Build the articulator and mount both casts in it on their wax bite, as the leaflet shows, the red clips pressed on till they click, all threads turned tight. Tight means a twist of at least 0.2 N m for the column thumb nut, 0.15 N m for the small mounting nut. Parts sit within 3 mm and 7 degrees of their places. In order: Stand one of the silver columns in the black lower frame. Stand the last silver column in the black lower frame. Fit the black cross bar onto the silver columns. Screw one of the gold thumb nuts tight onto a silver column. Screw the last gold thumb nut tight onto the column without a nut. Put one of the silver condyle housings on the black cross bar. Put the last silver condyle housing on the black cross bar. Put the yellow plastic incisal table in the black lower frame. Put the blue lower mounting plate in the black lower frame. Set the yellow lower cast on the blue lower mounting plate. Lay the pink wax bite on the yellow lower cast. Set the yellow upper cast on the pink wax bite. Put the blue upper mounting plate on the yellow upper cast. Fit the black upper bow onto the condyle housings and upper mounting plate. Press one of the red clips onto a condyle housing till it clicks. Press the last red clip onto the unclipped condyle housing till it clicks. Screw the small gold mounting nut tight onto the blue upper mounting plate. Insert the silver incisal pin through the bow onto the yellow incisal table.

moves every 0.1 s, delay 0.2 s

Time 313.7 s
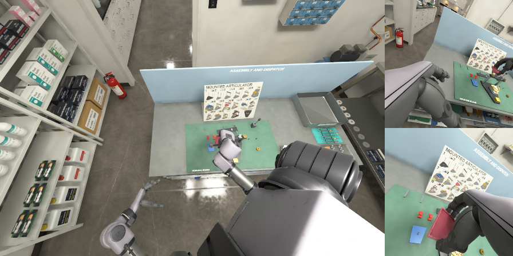C566 R546688310496600500535502594058t514507624i524580625m505578625r488542556l472540551e588641221 L459680239582555515531479407096t515512623i526395624m505394625r484394622l460398603e489652157 E452566

R550527495500546497500
R543534496499541497500
R533538497499535497500
R522538499499527498500
R511533500499519499500t503520498r500501500
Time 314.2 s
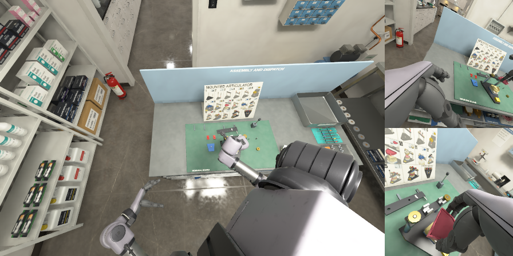C566 R571699307499600501592500538058t514507624i524580625m505578625r488542556l472540551e600641234 L459680240582555515532479407096t515512623i526395624m505394625r484394622l460398603e489652157 E452566

R505524500499512499500
R501515500
R500509500500502500500
R500504500
hold
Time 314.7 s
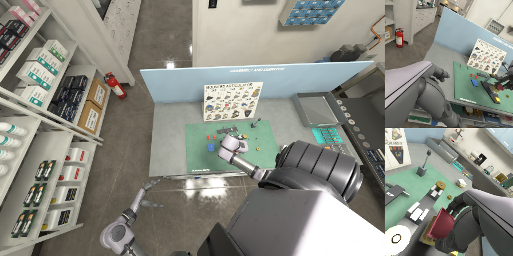C566 R577712305501600500600499510058t516507624i524580625m505578625r488543556l472540551e599642240 L459679236582555516533479408096t515512623i526395624m505394625r484394622l460398603e490651154 E452566

Rt500520499i499490499
hold
hold
hold
hold
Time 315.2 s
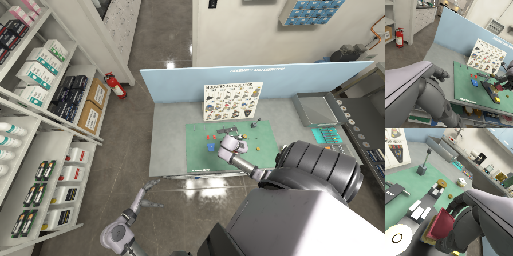C566 R577714305501600500600499509058t515507624i524580625m505578625r488543556l472540551e598643241 L459679236582555516532479408096t515512623i526395624m505394625r484394622l460398603e490651154 E452566

R500500499
hold
hold
hold
R500502500499500500500
R499505500498501500500
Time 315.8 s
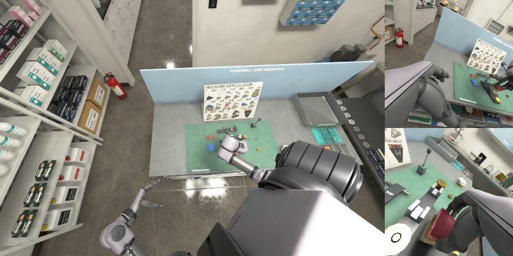C566 R577714305501600500600499509058t514507624i524580625m505578625r488543556l472540551e598643240 L459679236582555516532479408096t515512623i526395624m505394625r484394622l460398603e490651154 E452566

R499505500
R499504500
R500504500
R500503500
R500502500
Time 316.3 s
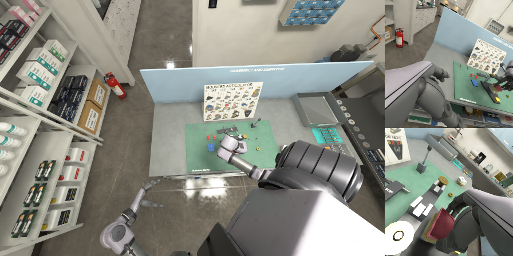C566 R577716305501600499600499508058t514507624i524580625m505578625r488543556l472540551e597643241 L459679236582555516532479408096t515512623i526395624m505394625r484394622l460398603e490651154 E452566

R500502500
R500502501
hold
R500501500
hold
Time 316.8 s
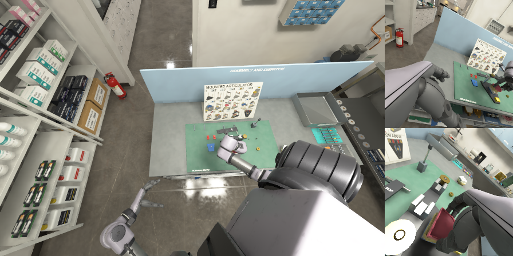C566 R577717305501600499600499508058t514507624i524580625m505578625r488543556l472540551e597643241 L459679236582555516532479408096t515512623i526395624m505394625r484394622l460398603e490651154 E452566

hold
Rt502515500i499493500m500493499
Rt501505500i500498500m500498500
Rt500499500i500501500m500501500
hold
Rt500499500i500501500m500501500
Ri500501500m500501500
Rt500497500i500503500m500503500
Rt500494500i501508500m500508500r500499503l500499502
Rt500492500i501511500m500513500r500499505l500499504
Rt500493500i501510500m500513500r500499505l500499504
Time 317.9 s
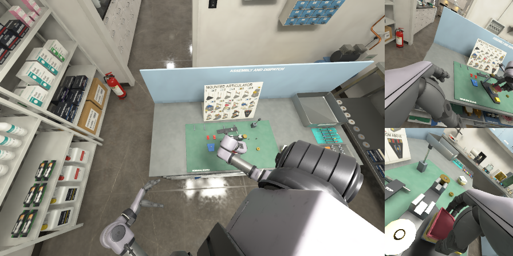C566 R577718305501600499600499508065t515503624i524584625m505581625r488543556l472540551e597643241 L459679236582555516532479408096t515512623i526395624m505394625r484394622l460398603e490651154 E452566

Rt500497500r500499505l500499505
Rr500499504l500499504
Rt501502500i500501500r500498504l500499504
hold
hold
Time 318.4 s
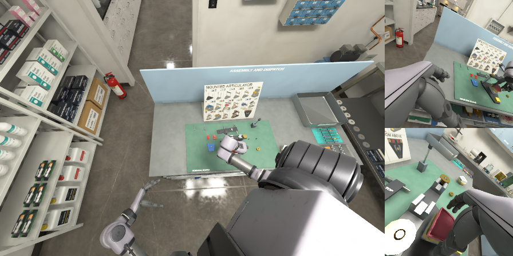C566 R577718305501600499600499508085t514496624i525595625m505595625r489541563l473538557e597644241 L459679236582555516532479408096t515512623i526395624m505394625r484394622l460398603e490651154 E452566

Rr500500501
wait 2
R500499500
R500496500
R500491500
R500481500
R500475500
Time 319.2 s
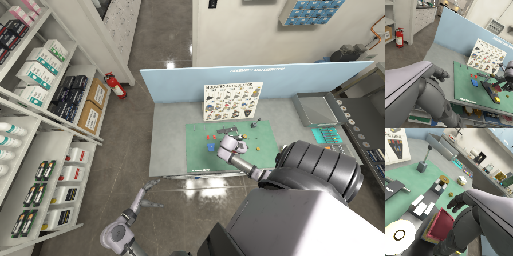C566 R577716305501600499600499508083t515498624i525596625m505596625r489540566l473538560e597643241 L459679236582555516532479408096t515512623i526395624m505394625r484394622l460398603e490651154 E452566

R501482500
R500493500
hold
hold
B499499499
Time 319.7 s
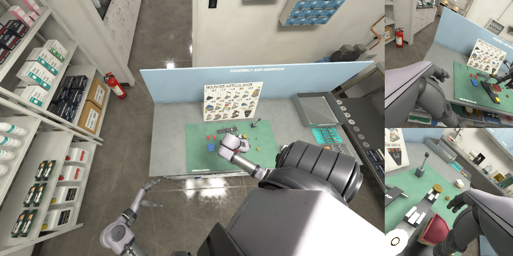C566 R577710307501600499600499507083t515498624i525596625m505596625r489540566l473538560e600643243 L459680240582555515531479407096t515512623i526395624m505394625r484394622l460398603e489652157 E452566

B491497491
B478493476
B463488460
B452485448
B446483442
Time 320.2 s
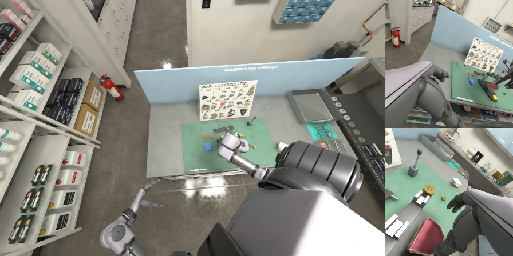C566 R579709307501600499600499506083t515498624i525596625m505596625r489540566l473538560e599642245 L460678242582555514530479407096t515512623i526395624m505394625r484394622l460398603e488651159 E452566

R501500499 B446484442
B452485448
B466489462
B481494477
hold
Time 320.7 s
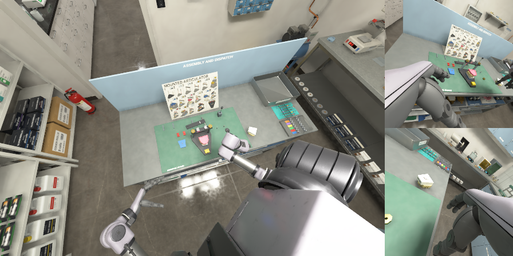C566 R579707308501600498600499506083t515498624i525596625m505596625r489540566l473538560e598640247 L460677243582555514530479407096t515512623i526395624m505394625r484394622l460398603e487650160 E452566

hold
hold
hold
hold
hold
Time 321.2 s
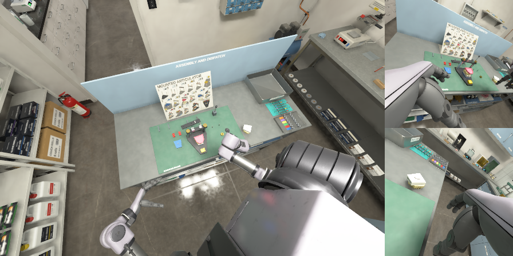C566 R571713308501600499600499506083t515498624i525596625m505596625r489540566l473538560e593646244 L452683242582555515531479407096t515512623i526395624m505394625r484394622l460398603e481655159 E452566

R501495502500499500500t500504500i500497500m500497500
R503491505500497500500t500502500i500499500m500499500
R511491514500492500500t500508501i500496501m500496500r500500499l500500499
R518496525500486500500t500502500i500498500m500498500r500501500l500499500
R526501536500477500500t500503500r500500499l500499500
R530506542501469501500t500508500i500496500m500496500r500500498l500500499
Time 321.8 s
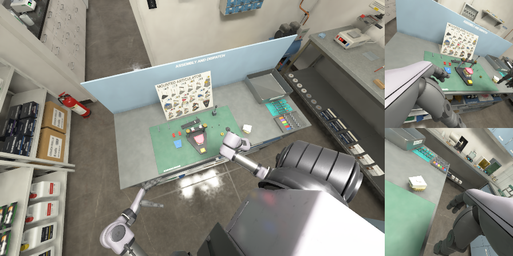C566 R573711310501600499599499512078t515501625i525594626m505594625r489540566l473538559e597645246 L452683242582555515531479407096t515512623i526395624m505394625r484394622l460398603e481655159 E452566

R533509545501464501500t500499500i500500499m500499500r500499500l500501500
R533511546500461501500i500499500r500500501
R533513546500461501500i500501500l500500501
R532514544501463501500
R529516539501469501500
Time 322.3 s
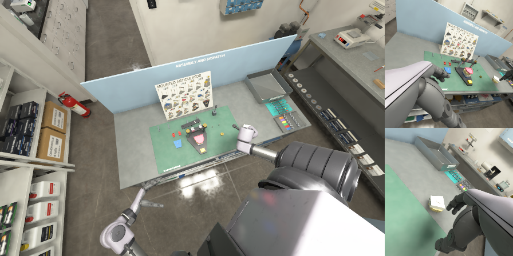C566 R588714332501600499579500562071t515505625i524591625m505590625r489540565l473538559e617629262 L452683242582555515531479407096t515512623i526395624m505394625r484394622l460398603e481655159 E452566

R523516532501477501500
R516517522501485501500
R509515512501491501500
R503512504
R501508502500499500500
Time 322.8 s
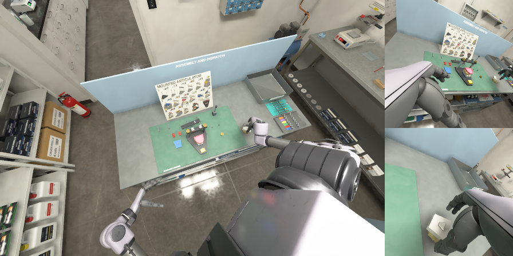C566 R602722350500600500540500592074t515503625i525591626m505591625r489540566l473537560e622621273 L452683242582555515531479407096t515512623i526395624m505394625r484394622l460398603e481655159 E452566

hold
R500501500
hold
hold
hold
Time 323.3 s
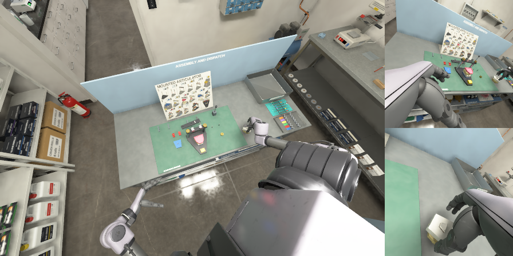C566 R602726351500600500537500593074t515503625i525591626m505591625r489540566l473537560e619624272 L452683242582555515531479407096t515512623i526395624m505394625r484394622l460398603e481655159 E452566

hold
R499500500
hold
R499500500
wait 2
R500506500t500502500i500497500m500497500
R500512500t500505500i499494500m500493500
R500515500t500509500i499491500m500490500
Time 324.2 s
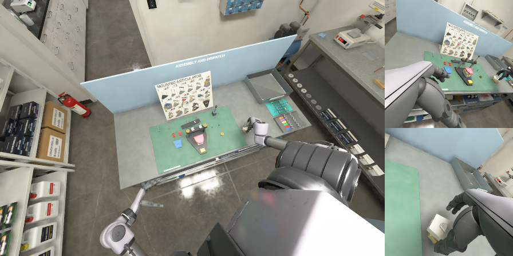C566 R602726351500600500537500593074t515503625i525591626m505591625r489540566l473537560e619624272 L452683242582555515531479407096t515512623i526395624m505394625r484394622l460398603e481655159 E452566

R500513500t500510500i499490500m500489500
R500509500t500510500i499489500m500489500
R500506500t500509500i499490500m500495500
R500504500t500508500i500495500m500501500
Rt500504499i500497499m500497499
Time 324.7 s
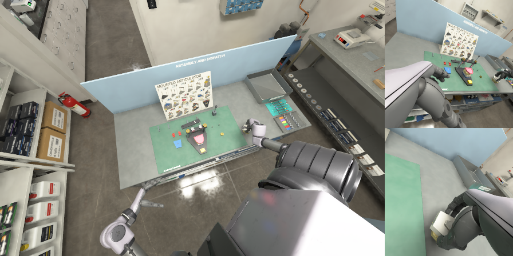C566 R602732351500600500537500593048t515514625i523577626m505577625r489540566l473537560e615630271 L452683242582555515531479407096t515512623i526395624m505394625r484394622l460398603e481655159 E452566

Rt501517497i499492498m500489497r500500498l500500498
Rt502530492i499485496m500483495r500500497
Rt503534490i499483496m500483495l500500497
Rt503536489i498481495m500481494r500500497
Rr500500497l500500498
Rt503534490l500500498
Rt502531491i499483496m500482495r500500497l500500498
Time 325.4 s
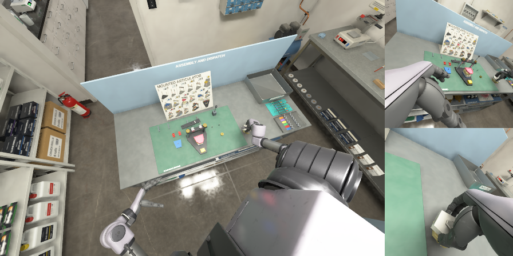C566 R602733351500600500537500593042t515517624i523574625m505576625r489540563l473537557e614631270 L452683242582555515531479407096t515512623i526395624m505394625r484394622l460398603e481655159 E452566

Rt502528493i499485497m500484496l500500498
Rt502525494i499487498m500486497r500501497l500501498
Rt502522495i499488498m500487497l500501498
Rt501519496i499489498m500489497r500501498l500501498
R500495500500499500500t501518497i499490498r500501498l500501498
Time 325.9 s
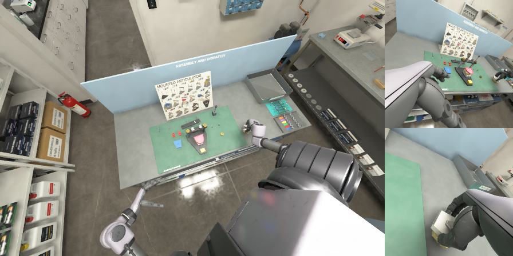C566 R602733351500600500537500593043t515517624i523573625m505576625r489540559l473538554e614631270 L452683242582555515531479407096t515512623i526395624m505394625r484394622l460398603e481655159 E452566

R496490499500498500500t501517497i499491498m500490497
R486485496500493500500t501520496i499490498m500489497r500501499l500501499
R475483493500487500500t502523495i499489498m500488497l500501499
R464482489500480500500t502527494i499487497m500486496r500501500
R455482487500473500500t503528493
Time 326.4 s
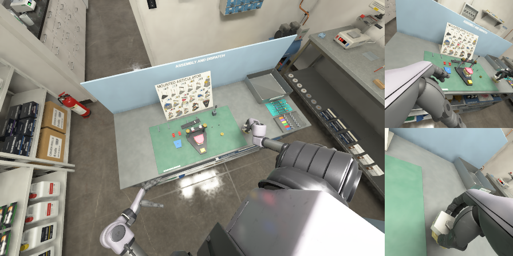C566 R601730351500600500535500594043t515516624i523573625m505575625r488542556l472539551e616628270 L452683242582555515531479407096t515512623i526395624m505394625r484394622l460398603e481655159 E452566

R449483486500467500500
R447484485500462501500
R448485485499460501500t502527494
R449485485499459501500t502526494
R452486487500460501500t502525494i499488497m500487496
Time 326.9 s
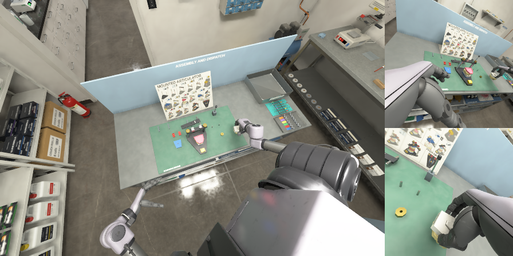C566 R577720344501600500484500599043t515516624i523573625m505575625r488543556l472540550e621623268 L452683242582555515531479407096t515512623i526395624m505394625r484394622l460398603e481655159 E452566

R454487488500460500500t502523495
R455488488500461500500t502522496i499489498m500488497
R451488487499460501500i499490498
R450488486499460501500t502522496
R447487485499459500500m500489497
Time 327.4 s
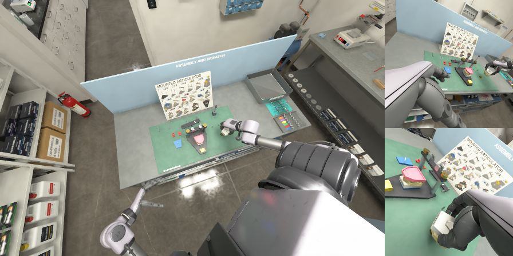C566 R552714337501600501423500564043t515516624i523573625m505575625r488543556l472540550e619624272 L452683242582555515531479407096t515512623i526395624m505394625r484394622l460398603e481655159 E452566

R445487484499459500500
R445488485499463501500t502523495
R447490485499467501500
R452493487499473500500
R461497489499481500500t502525495i499488498m500487496
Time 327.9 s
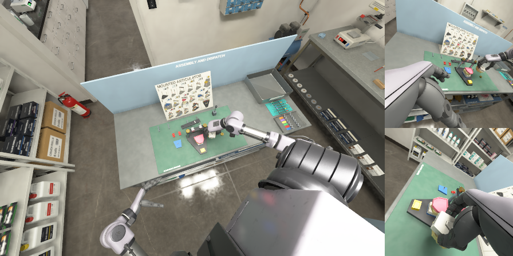C566 R526708330501600501400501499043t515516624i523573625m505575626r488543556l472540550e606635280 L452683242582555515531479407096t515512623i526395624m505394625r484394622l460398603e482655159 E452566

R474503493499488500500t502526494
R485506496499493500500
R494506499t502525495
R498504500
R500502500t502523495i499489497m500488496
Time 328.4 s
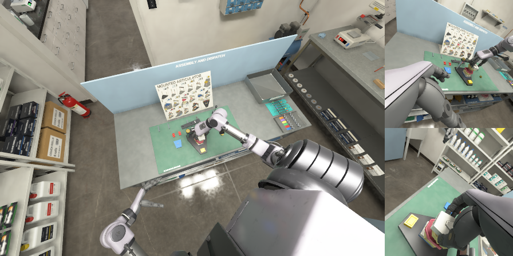C566 R509708325500600501405501468043t515516624i523573626m505575626r488543556l472540550e585648278 L452683242582555515531479407096t515512623i526395624m505394625r484394622l460398603e482655159 E452566

Rt502522496i499490498
Rt502521496m500489497
Rt502523496
R500500500t502523495m500488497
R499502499500498501500
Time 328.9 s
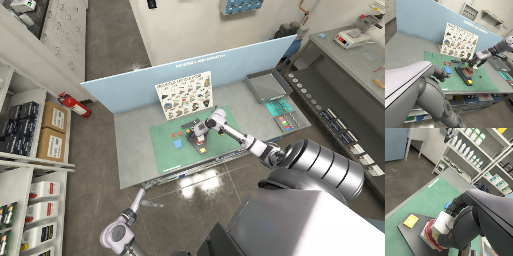C566 R508709325500600500406500467043t516516624i523573625m505575625r488543556l472540550e584648278 L452683242582555515531479407096t515512623i526395624m505394625r484394622l460398603e481655159 E452566

R498503498500497501500
R499503499
R500503500
R501503500
R500503500
